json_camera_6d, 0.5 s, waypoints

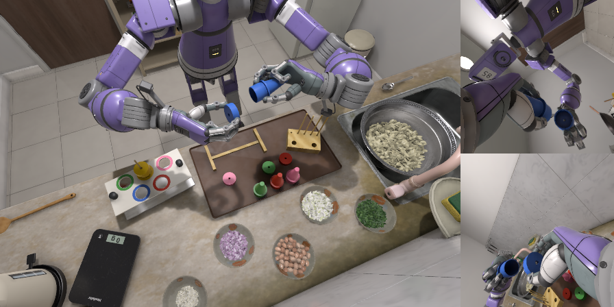R -3 -96 583, 87 -40 30, 49 81 -32, 42, tips 15 18 124, 24 74 125, 6 75 125, -10 43 56. L 80 -155 581, -89 41 -19, 45 85 -27, 33, tips 15 -22 124, 24 -70 125, 6 -71 125, -10 -43 56. Base. Camera 855, -2 -44 -90
{"right": {"position": [-0.003, -0.096, 0.583], "rotation": [0.115, -0.428, -0.896, 0.488, 0.810, -0.325], "gripper": 0.042, "thumb": [0.015, 0.018, 0.124], "index": [0.024, 0.074, 0.125], "middle": [0.006, 0.075, 0.125], "ring": [-0.010, 0.043, 0.056]}, "left": {"position": [0.080, -0.155, 0.581], "rotation": [-0.049, 0.324, 0.945, 0.452, 0.851, -0.268], "gripper": 0.033, "thumb": [0.015, -0.022, 0.124], "index": [0.024, -0.070, 0.125], "middle": [0.006, -0.071, 0.125], "ring": [-0.010, -0.043, 0.056]}, "base": [0.000, 0.000, 0.000]}

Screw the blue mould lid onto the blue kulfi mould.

{"right": {"position": [0.013, -0.119, 0.564], "rotation": [0.023, -0.360, -0.932, 0.506, 0.808, -0.300], "gripper": 0.028, "thumb": [0.017, 0.049, 0.115], "index": [0.022, 0.058, 0.121], "middle": [0.006, 0.059, 0.120], "ring": [-0.010, 0.043, 0.055]}, "left": {"position": [0.080, -0.155, 0.581], "rotation": [-0.221, 0.006, 0.975, 0.401, 0.912, 0.086], "gripper": 0.018, "thumb": [0.018, -0.052, 0.115], "index": [0.022, -0.055, 0.121], "middle": [0.006, -0.055, 0.119], "ring": [-0.010, -0.043, 0.055]}, "base": [0.000, 0.000, 0.000]}
